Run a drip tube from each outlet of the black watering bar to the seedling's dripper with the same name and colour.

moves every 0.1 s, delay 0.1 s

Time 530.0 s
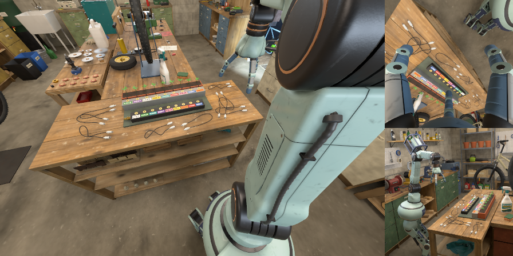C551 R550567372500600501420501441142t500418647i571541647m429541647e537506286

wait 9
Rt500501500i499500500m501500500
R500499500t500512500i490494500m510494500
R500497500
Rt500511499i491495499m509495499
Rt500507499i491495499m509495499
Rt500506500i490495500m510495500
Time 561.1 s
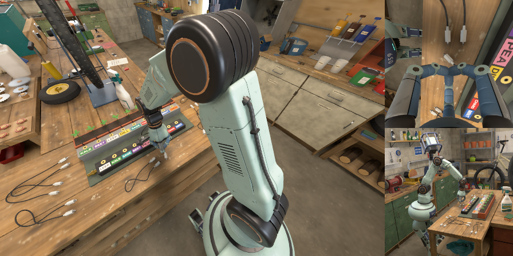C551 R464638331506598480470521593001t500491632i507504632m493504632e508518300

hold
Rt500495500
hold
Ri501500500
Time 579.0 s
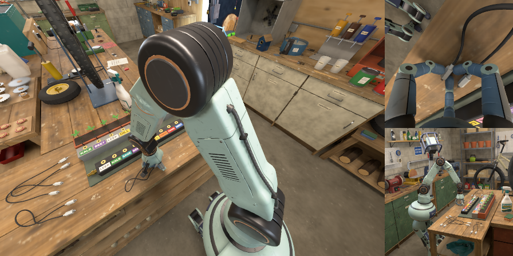C551 R456656318500600500423500564017t500483632i514509631m487509631e499520295

R505501493
R509501488
R512501484
R511501486i498495498m501497499
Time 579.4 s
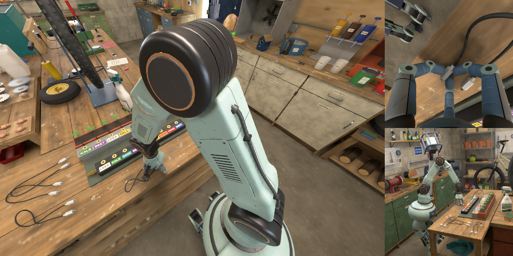C551 R459656313500600500423500564016t500483631i513510631m487509631e501519293

R507501490
R504501495
hold
hold
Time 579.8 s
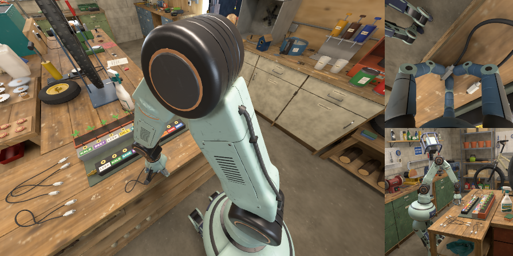C551 R461656311499600500423500564016t500483632i513510631m487509631e502518292

Rt500503499i499496499m501498500
Rt500501500i499499500m500499500
Rt500499500i501501500m499501500
Rt500497500i502501500m498501500
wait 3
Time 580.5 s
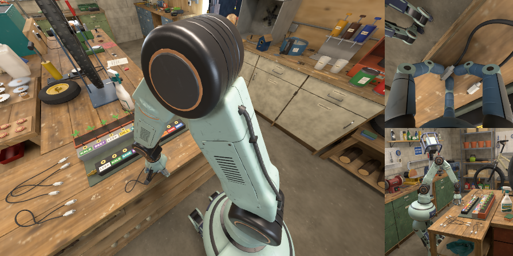C551 R461656311500600500423500564020t500481631i514511631m485510631e502518292

R500500500i501500500m499500500
R500499500
R500493500
R500486500501499500500
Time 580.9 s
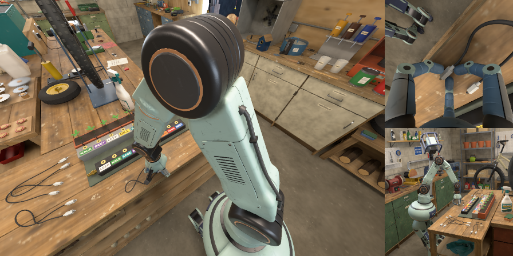C551 R462655311500600500423500564022t500481632i515511631m485510631e503517292

R500478500501495499500t500499501i502500501m499500501
R500473499502489498500i502499501m498500501
R498477500503482496500
R497485500503476494500
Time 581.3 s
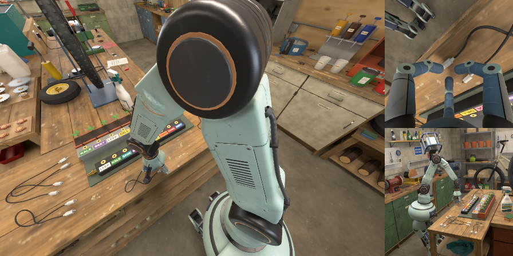C551 R461645311502600503414500550023t500480632i517510632m483510632e508513288

R495491501503474492500i501500501m499500501
R494492502503474492500
R493493502503474491500
R491493502503474490500
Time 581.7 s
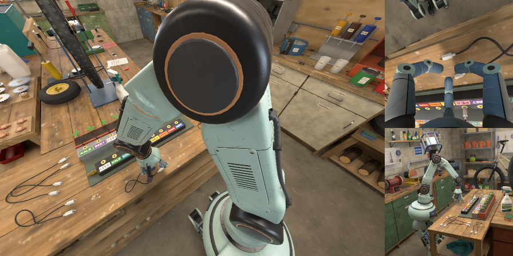C551 R460641311510599509402509519024t500480633i517510633m482510632e507513286

R489495503503475490500
R487496503503475490500
R486497504504475489500
R485498504504476488500
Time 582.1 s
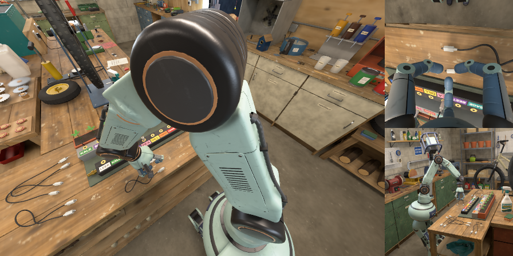C551 R455639313520596520405524482025t500480633i517510633m482510633e502516285

R485499504504476487500
R486500503504476487500
R487502503504477486500
R488503503504478485500
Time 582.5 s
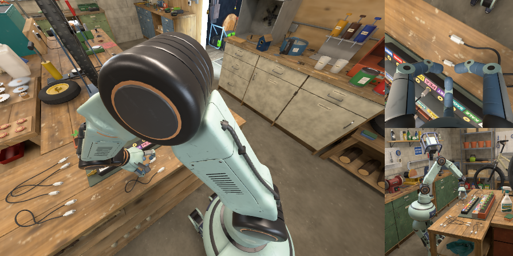C551 R448639315530588536427545449025t500480633i517510633m482510633e491522283

R488505503504479485500
R490508502504483486500
R494510502502490491500
R496510501501496497500
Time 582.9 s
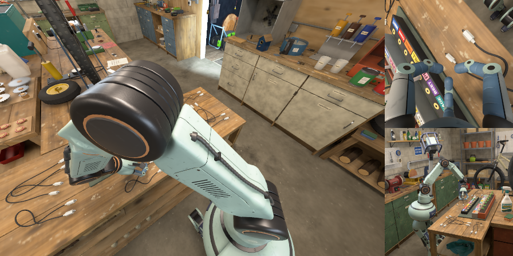C551 R444641316536580548452560436025t500480633i517510633m482510633e482528282

R499507501
hold
R500500500500500500500
hold
R501500500
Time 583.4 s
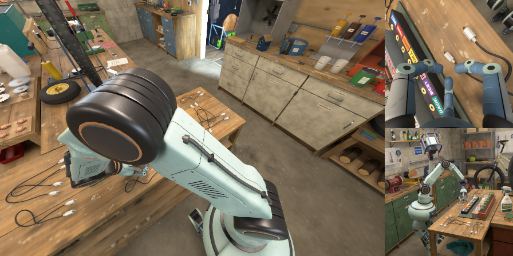C551 R444643317536580549453560436025t500480633i517510633m482510633e481529282

R504502503500501500500
R507505507
R510509512499503501500
R513513515499504501500
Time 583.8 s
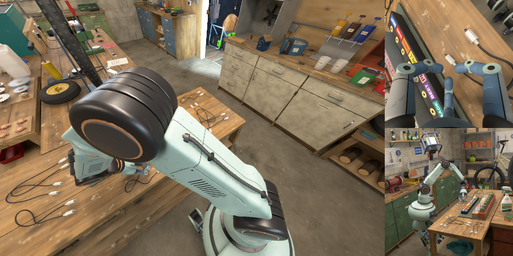C551 R447645319536580547451560436025t500480633i517510633m482510633e481530284

R509517511499504501500
R503520504
R499516499500501500500
R499510498t500505500i496497500m504498500
